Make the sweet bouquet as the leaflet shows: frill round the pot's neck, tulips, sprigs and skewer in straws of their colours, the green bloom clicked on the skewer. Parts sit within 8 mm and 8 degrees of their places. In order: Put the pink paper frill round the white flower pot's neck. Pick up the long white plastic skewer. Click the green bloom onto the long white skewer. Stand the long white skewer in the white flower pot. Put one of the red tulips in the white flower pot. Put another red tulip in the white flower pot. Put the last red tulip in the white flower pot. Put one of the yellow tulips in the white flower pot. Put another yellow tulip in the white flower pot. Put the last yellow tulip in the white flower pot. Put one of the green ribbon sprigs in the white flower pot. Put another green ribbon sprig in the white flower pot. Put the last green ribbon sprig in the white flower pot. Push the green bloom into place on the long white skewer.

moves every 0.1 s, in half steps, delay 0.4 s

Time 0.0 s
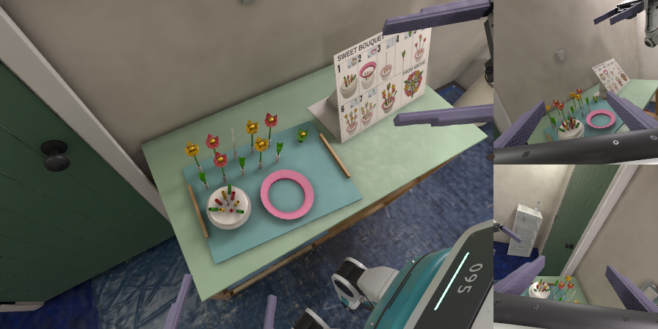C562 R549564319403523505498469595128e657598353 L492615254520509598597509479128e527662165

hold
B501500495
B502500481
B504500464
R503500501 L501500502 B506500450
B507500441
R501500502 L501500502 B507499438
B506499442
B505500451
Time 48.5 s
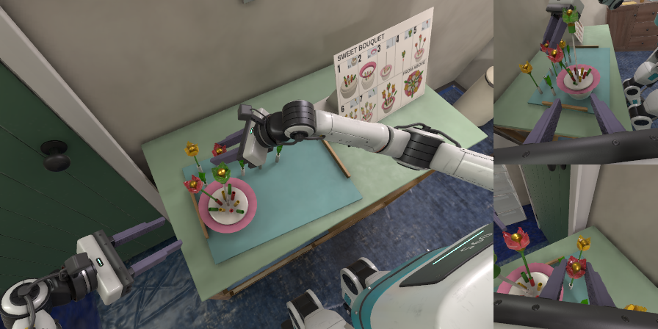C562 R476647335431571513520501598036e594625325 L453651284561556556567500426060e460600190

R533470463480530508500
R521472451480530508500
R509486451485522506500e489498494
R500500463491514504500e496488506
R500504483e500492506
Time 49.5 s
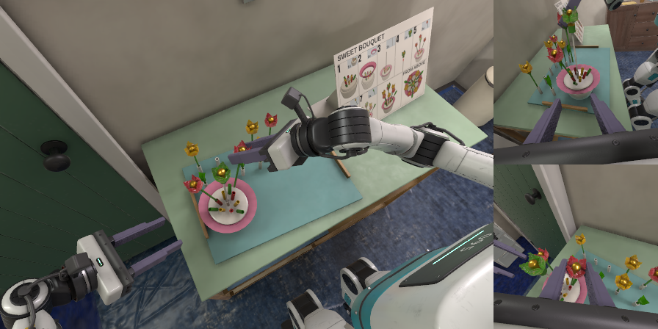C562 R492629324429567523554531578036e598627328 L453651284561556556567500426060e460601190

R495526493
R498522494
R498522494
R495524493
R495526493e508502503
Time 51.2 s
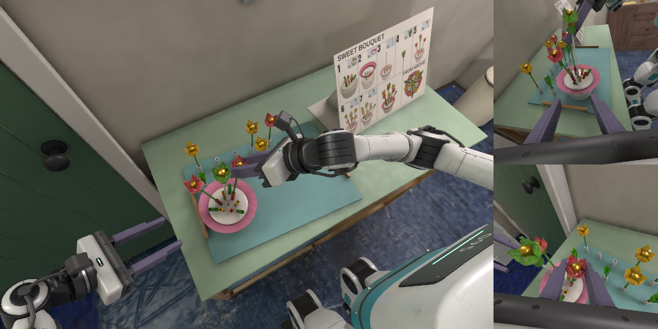C562 R489641321430568522554530578036e600629328 L453651284561556556567500426060e460601190

R516484496
R534470493
R555458497501498497500
R567456512503494497503
R561484545509490494500
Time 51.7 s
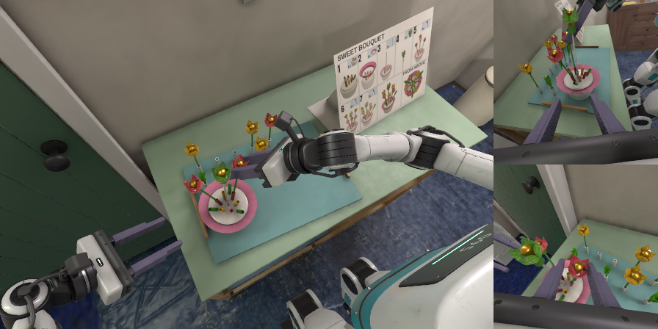C562 R490640321430568522554530578046e600629328 L453651284561556556567500426060e460601190

R548516576513486490500
R540532589513482490500
R537534593513482490500
R536536591516484491500
R534536590516484491500
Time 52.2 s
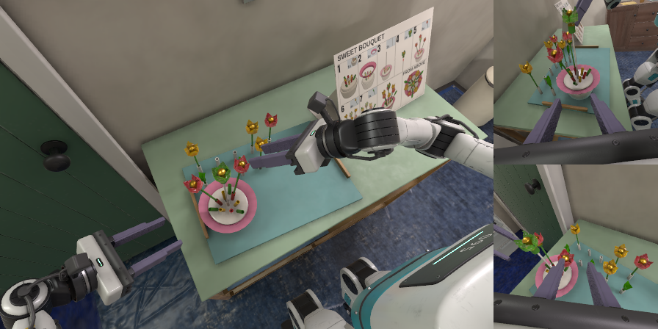C562 R505633326431569522550525583046e609627334 L453651284561556556567500426060e460601190

R534536590513484490500
R532532586514486492500
R528526569510488494500
R519518546507492495500
R510508524
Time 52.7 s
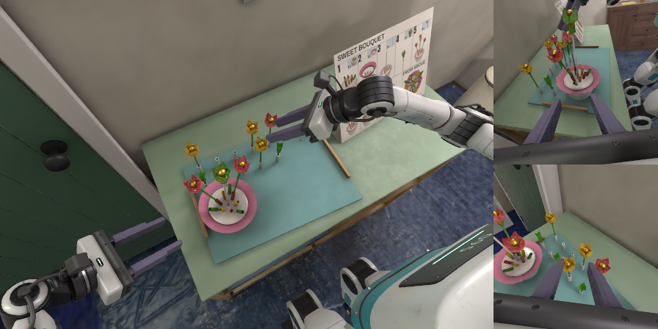C562 R515643352433572520537508592049e627626341 L453651284561556556567500426060e460601190

R503502507502500499500
hold
hold
hold
hold
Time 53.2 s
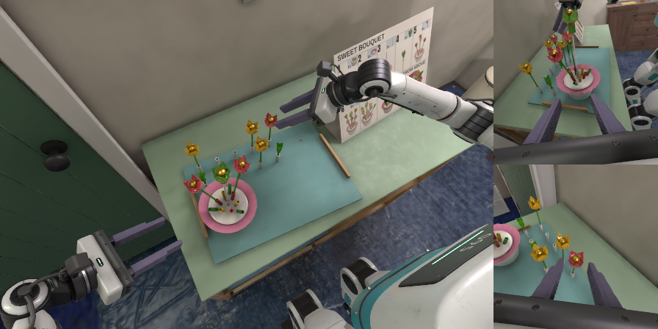C562 R520648366435573520530501595049e634625343 L453651284561556556567500426060e460601190

R490512502
R479522506
R476528510497500499500
R475526508
R479524506
R483520505
R489512504
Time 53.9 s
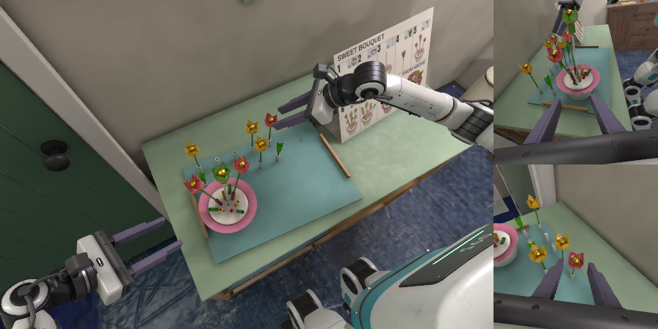C562 R519649366435573520530500595049e632625342 L453651284561556556567500426060e460601190

hold
hold
R502500499500500500481
hold
R500500500
